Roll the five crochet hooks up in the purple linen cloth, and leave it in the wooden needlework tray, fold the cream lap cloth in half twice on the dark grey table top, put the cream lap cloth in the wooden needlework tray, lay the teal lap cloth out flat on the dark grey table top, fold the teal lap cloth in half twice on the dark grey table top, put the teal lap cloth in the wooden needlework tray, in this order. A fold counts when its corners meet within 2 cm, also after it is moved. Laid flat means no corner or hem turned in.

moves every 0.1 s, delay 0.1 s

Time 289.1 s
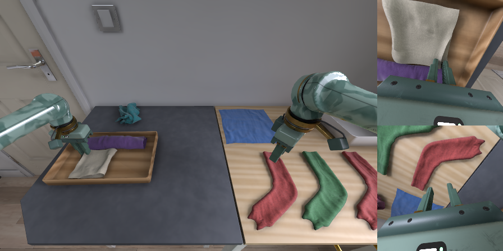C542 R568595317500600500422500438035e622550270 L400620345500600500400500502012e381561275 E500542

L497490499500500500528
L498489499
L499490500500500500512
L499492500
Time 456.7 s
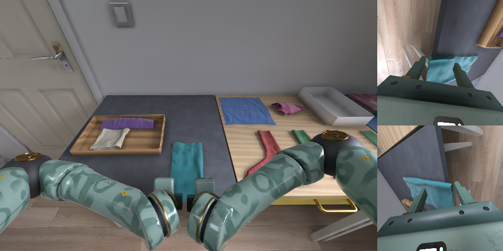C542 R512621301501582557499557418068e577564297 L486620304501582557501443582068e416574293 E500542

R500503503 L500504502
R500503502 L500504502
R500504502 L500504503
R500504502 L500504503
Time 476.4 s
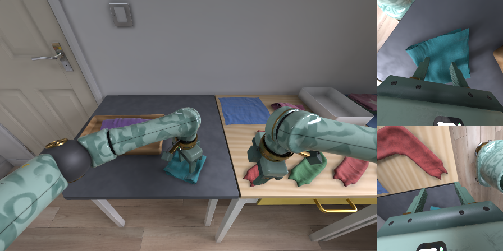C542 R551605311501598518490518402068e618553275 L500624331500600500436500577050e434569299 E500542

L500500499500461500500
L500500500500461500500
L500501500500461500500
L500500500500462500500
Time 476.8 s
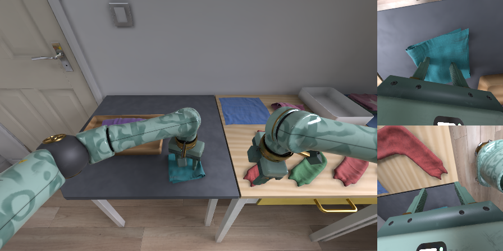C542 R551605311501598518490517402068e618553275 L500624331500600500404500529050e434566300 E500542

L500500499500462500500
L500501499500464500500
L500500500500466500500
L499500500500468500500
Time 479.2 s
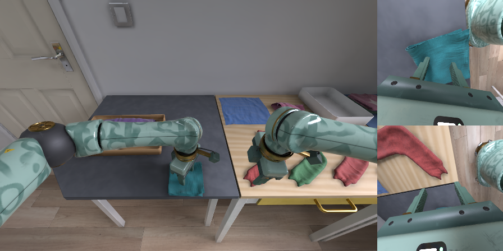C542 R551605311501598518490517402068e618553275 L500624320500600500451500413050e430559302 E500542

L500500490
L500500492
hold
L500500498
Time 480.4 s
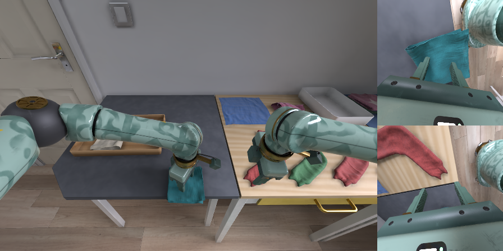C542 R551605311501598518490517402068e618553275 L500623315500600500450500413050e431546304 E500542

L500489499
L499488499500501500500
L499489499500503500500
L499491499501507501500
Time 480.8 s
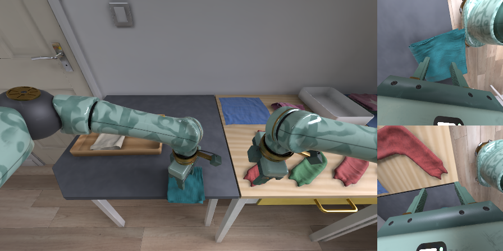C542 R551605311501598518490518402068e618553275 L499619314500600500449500414050e431541304 E500542

R500500499 L498493498502511501500
L497495498502513501500
L496496498502515501500
L496497498502516501500
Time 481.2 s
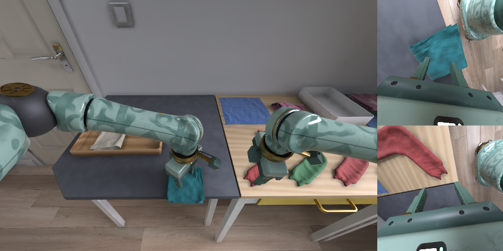C542 R551605311501598518490517402068e618553275 L498616314499600503436501423050e430540304 E500542

L497497497502516501500
L497496497501515501500
L497496497502516501500
L496496498502516501500
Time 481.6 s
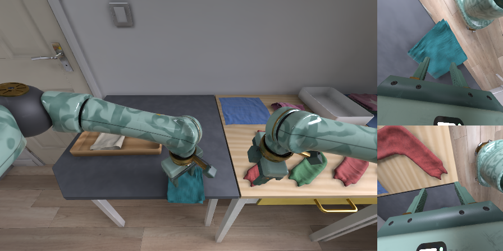C542 R551605311501598517490517402068e618553275 L497615313498600506420502441050e429539304 E500542

L496496498502516501500
L497496498502515501500
L497496497502516501500
L497496497502516501500
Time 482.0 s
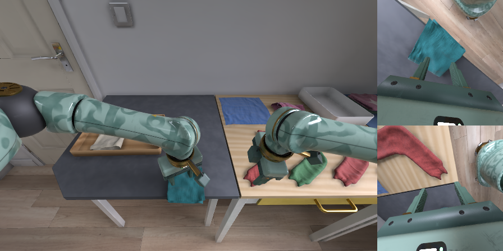C542 R551605311501598517490517402068e618553275 L496613312498600510408502462050e426539304 E500542

L497497498502515501500
L497497498502515501500
L497497497502516502500
L496497497502516502500
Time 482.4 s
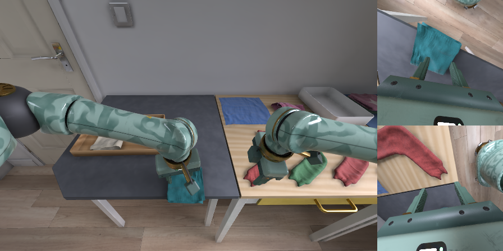C542 R551605311501598517490517402068e618553275 L494612311499599513401501488050e424539303 E500542

L496498497503515503500
L497499496503514503500
L497499496504515504500
L496499496504515504500
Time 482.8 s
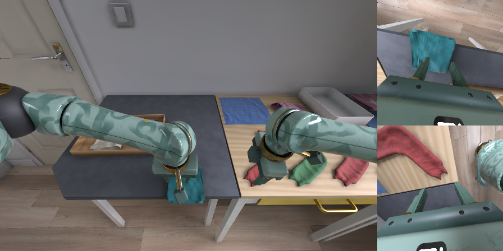C542 R551605311501598517490517402068e618553275 L493612310498598518400497508050e423539303 E500542

L496500496503515504500
L496500496503515504500
L497500496504515504500
L497500496504515504500
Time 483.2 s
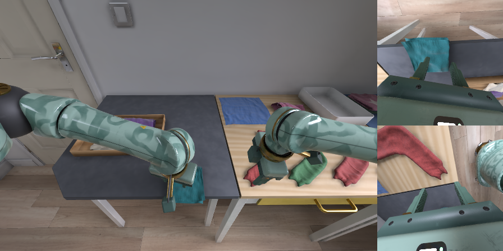C542 R551605311501598517490517402068e618553275 L491612309497597524405490530050e423539303 E500542

L497499495503515504500
L496499496503514504500
L497500496504515504500
R496500498501500500500 L497500496504515504500
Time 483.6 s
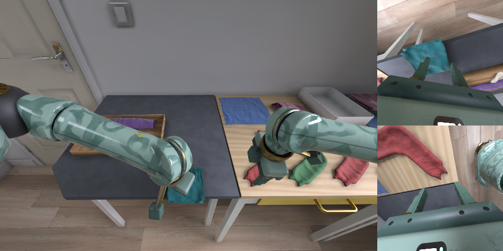C542 R551605311501598518490517402068e618553275 L490612307497595530417481552050e422539303 E500542

R492501496503500500500 L497499496503515504500
R488501495504499500500 L497499496503515504500
R486502494505499500500e493508505 L497500496504515504500
R485502493506499500500 L497501495504514505500
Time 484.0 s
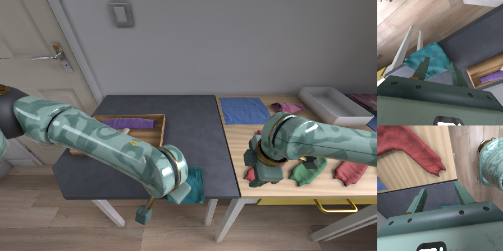C542 R548606309501598522491522403068e617554276 L489611306499594535430474566050e421539303 E500542

R484502493506499500500 L498501495504514505504
R484502493505499500500 L498501496504514506500e502503501
R484503493505499500500 L498502496504513507504e504503502
R484502493506499500500 L498502495505513507500
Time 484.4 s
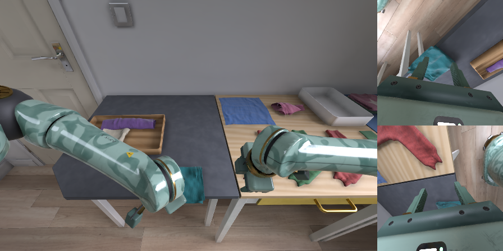C542 R541607306501596530492530405068e612557280 L488612304499591541447465577057e422540303 E500542

R484502493506499500500 L499502495505514507503
R483502492506499500500 L499502496505514508500
R483502492505499500500 L499502496504513508503
R484502493505499500500 L499502496504513507500
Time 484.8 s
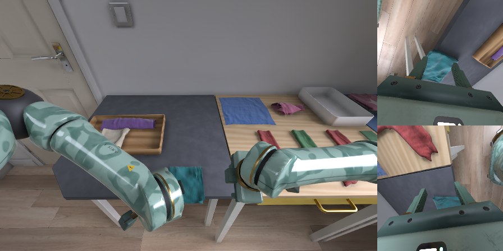C542 R534608303500593538494538408068e607559284 L487613302498588548469454583063e425540303 E500542

R484503493505499499500 L499502495505513507503
R484504493505499499500 L498502495505513507500
R485504494505499500500 L499501496504512506500
R490502496503499500500e487488510 L499501497502508504500
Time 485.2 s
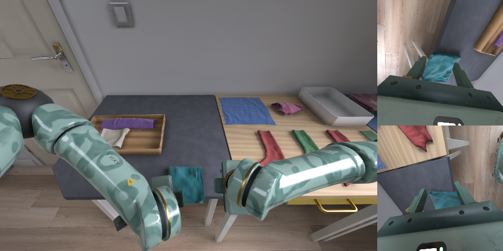C542 R527610301501589545496545411068e598560289 L487614301499584555490446583066e428540304 E500542

Re491468512
Re492458511
Re490457510
R499499500e487456508
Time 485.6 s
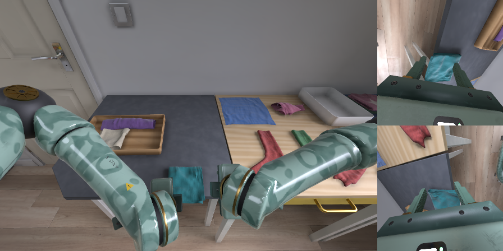C542 R525610301501589547496547412068e594550294 L486615300500583556495445583066e429540304 E500542

Re484457506
R499499499500499500500e482457504
Re479457502
Re475458499
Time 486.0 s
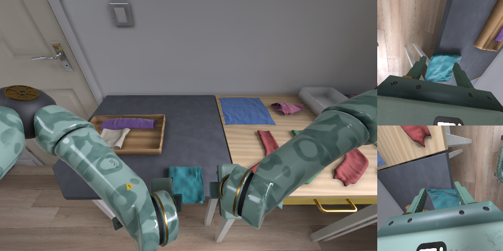C542 R525611301501588547496547412068e587532297 L486615300500583555495445583066e429540304 E500542

R499499500e472460497
R494501497502500500500e471477500 L500500499501503501500
R488503495503499500500e471495503 L500500498502505503500
R484504493504499500500e470503505 L500500498502504503500
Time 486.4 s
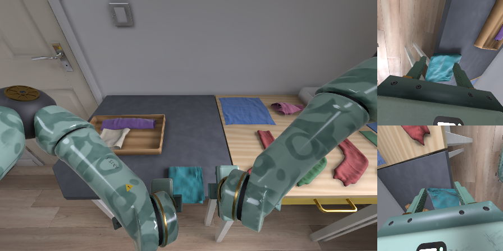C542 R524611300501588548496548413068e575517297 L486615300500583556498444583066e429541304 E500542

R484505493505499500500e470507505 L500500499501502501500
R483504494505499500500
R484504493504499500500
R487504494504499500500
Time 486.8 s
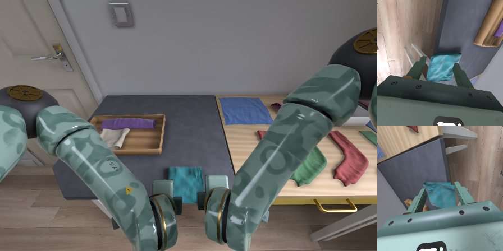C542 R517613298501584554498554416068e563519299 L486615300501582557501443582066e430540304 E500542

R490503496503499500500e476499498
R495501497
R498500498
R500500499500500500500
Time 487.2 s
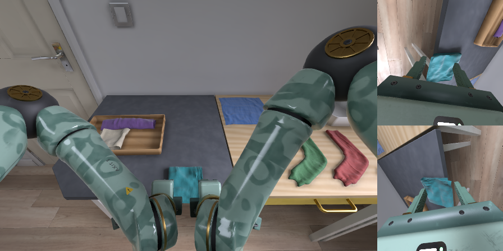C542 R514614296500582557499557418068e554519299 L487615300501582557501443582066e430540304 E500542

hold
R500499500
R504498502499500500500
R509497505497500499500
R513497507495500499500 L501499500498497499500
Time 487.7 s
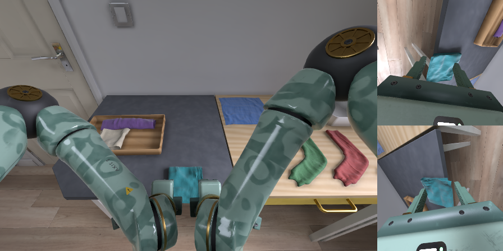C542 R514614297500582557499557418068e555519299 L486615300501582557501443582066e430540304 E500542

R516496508493500500500 L501499502497494497500
R518495509492500500500 L501498504495491495500
R519494509492500500500 L502497504494489494500
R519495508493501499500 L502496504493488494500
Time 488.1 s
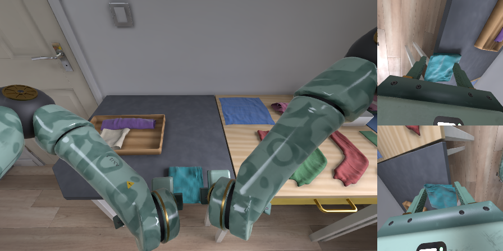C542 R521612301500588547499547412068e572515297 L487614301499585552490448585066e427540304 E500542

R520496508493501499500 L502497505493488494500
R520496507493500500500e537500491 L502497505493488493500
R521496506492500500500e540507489 L503497505493488493500
R521496505493500500500e536506489 L503497505493487494500
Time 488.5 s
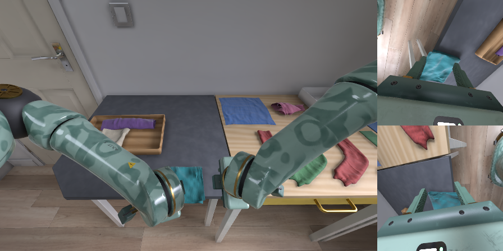C542 R529611303501592538498538408068e584514294 L488613303499590544472458586066e424540303 E500542

R520495505493500499500e532507488 L503497505493487494500
R517497504494500499500e526510490 L503499505493487494500
R512497504496500500500e518506492 L503499505494486495500
R507498502498500500500e510503495 L503501504495485496500
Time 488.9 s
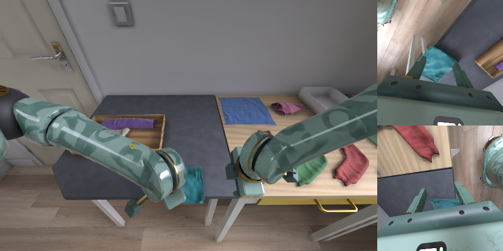C542 R537609305500596528499528404068e598517288 L489612305500594534452470583066e421540302 E500542

R503498501e503502498 L504501504495485497500
L504501504495486497500
L504502504495486497500
L505501505495485497500
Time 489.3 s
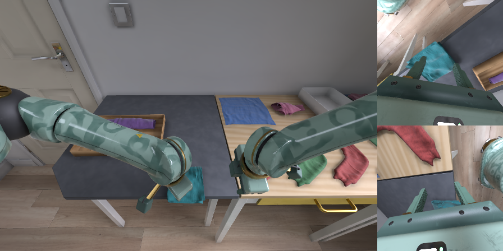C542 R539609306500596526499526404068e600519287 L490613307498597525434480572066e422540303 E500542

L505501505495485497500
L505501504496486497500
L504502504496486497500
L504502505495485497500
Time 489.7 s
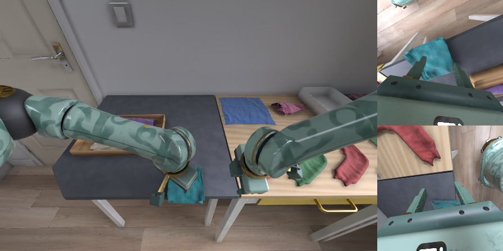C542 R539608306500596526499526404068e600518287 L493614309498599517417489555066e424540303 E500542

R500500499 L505501505495485496500
L505502504495485497500
L504504504496485498493
L505505504496485498500
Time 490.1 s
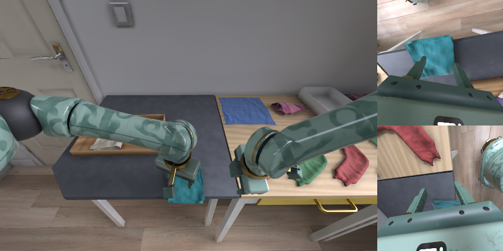C542 R539609306500596527499527404068e600519287 L495615311499600510407496538066e425541303 E500542

L505506504496485499494
L504506504496485499500
L504506503497486499497
L504505503498488500500
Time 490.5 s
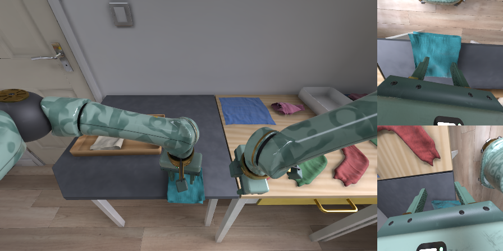C542 R539609306500596526499526404068e600519287 L497617313500600503401499516053e427542304 E500542

L503504502498491500500
L501502501499495500500
hold
hold
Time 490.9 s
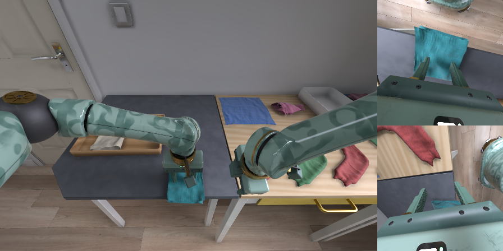C542 R539609306500596526499526404068e600519287 L498619314500600500400500502050e429543304 E500542

hold
L500500500
L500501500
L500503499
L501505499e499508499
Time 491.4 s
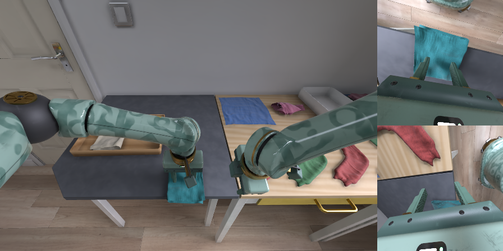C542 R539609306500596526499526404068e600519287 L498620314500600500400500502050e429544304 E500542

L501505499499500499500
L500505500
L499506500
L500506499
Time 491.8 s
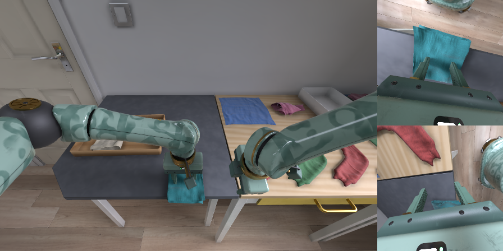C542 R539609306500596527499527404068e600519287 L498622315500600499400500502050e429547304 E500542

L500505499
L500504500
L500503500
L500500499
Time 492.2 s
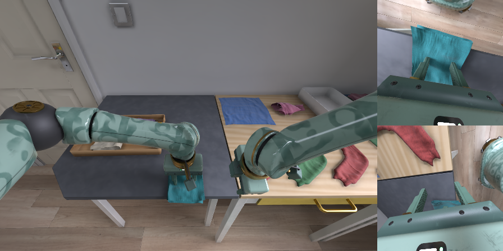C542 R539609306500596527499527404068e600519287 L498624315500600500400500502050e429548304 E500542

hold
L500500500
hold
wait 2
L500500500500503500500
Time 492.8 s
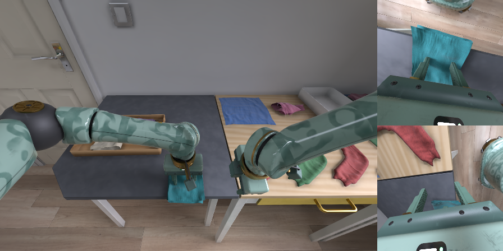C542 R539609306500596526499526404068e600519287 L498624315500600499400500502050e429548304 E500542

L500500501501506500500
L500500502501509500500
L500500503500511500500
L500500503500513500500
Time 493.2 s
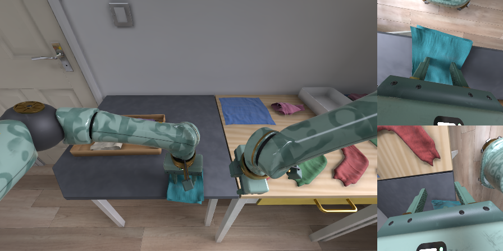C542 R539609306500596527499527404068e600519287 L498624315500600500401500512050e429548304 E500542

L500500503500513500500
L500500503500513500500
L500500503500513500500
L500500503501513500500
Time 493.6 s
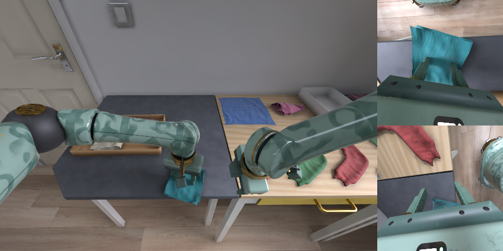C542 R539609306500596527499527404068e600519287 L498624317500600500405500531050e429550304 E500542

L500500503501513500500
L500500502500513499500
L500500501500514499500
L500500501500513500500
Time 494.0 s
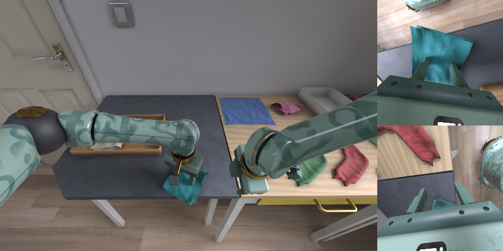C542 R539609306500596527499527404068e600519287 L498624318500600500413500549050e429551303 E500542

L501500500500513500500
L501500500500513500500
L500500500500513500500
L500500500500513500500
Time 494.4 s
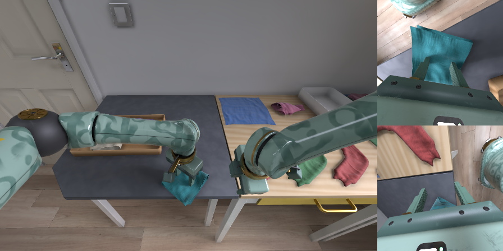C542 R539609306500596527499527404068e600519287 L498624318500600500425500566050e429552303 E500542

L501500500501513500500
L501500500501513500500
L500500499500513500500
L500500498500513500500
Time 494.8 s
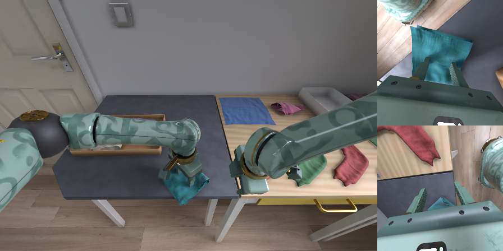C542 R539609306500596526499526404068e600519287 L499624318500600501439499579050e429553303 E500542

L500500498500513500500
L501500497500513500500
L501500497500513500500
L501500497500513500500
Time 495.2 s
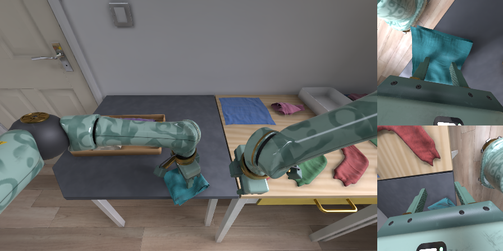C542 R539609306500596527499527404068e600519287 L499624317500600501456499590050e429554303 E500542

L500500496500513500500
L500500496500513500500
L500500496500513500500
L500500497500513500500
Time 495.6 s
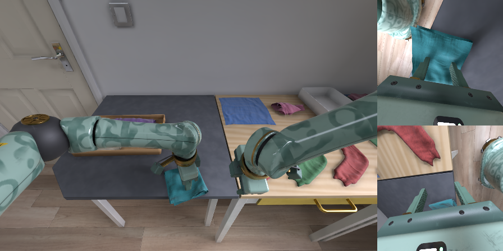C542 R539609306500596526499526404068e600519287 L499624316500600501474499597050e429555303 E500542

L500500497500513500500
L501500497500512500500
L501500497500512500500
L500500497500510499500
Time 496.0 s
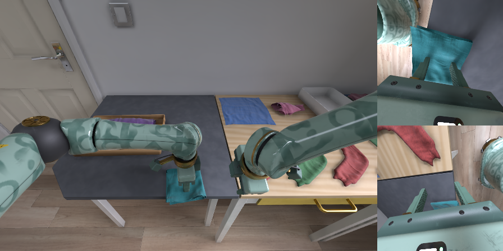C542 R539609306500596527499527404068e600519287 L499624315500600501493499600050e428556302 E500542

L500500498500508499500
hold
hold
L500500499
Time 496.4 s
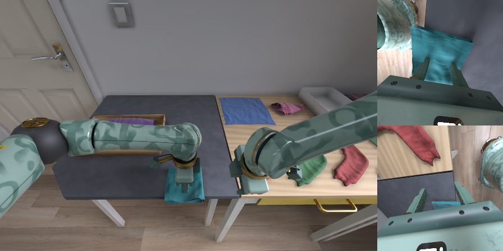C542 R539609306500596526499527404068e600519287 L499624314500600501503499600050e428557302 E500542

hold
L500499499
L500497499
L500494499
L500492500500501501500
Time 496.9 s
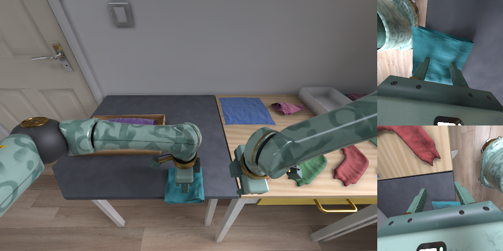C542 R539609306500596526499526404068e600519287 L499623314500600500503500600050e428556302 E500542

L500491500
L500491499
L498491498501500500503
L497491497503500500500
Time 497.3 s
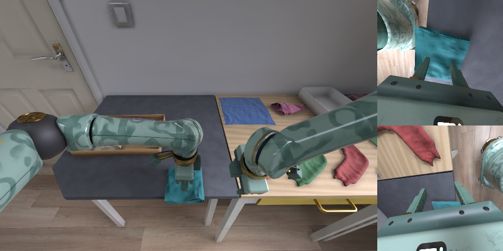C542 R539609306500596526499526404068e600519287 L499620314500600501503499600050e428554303 E500542

L495491495506500500507
L493491493509499500500
R498499498501500500500 L491491492511499500506
R494499497502500501500 L491491492512500500500
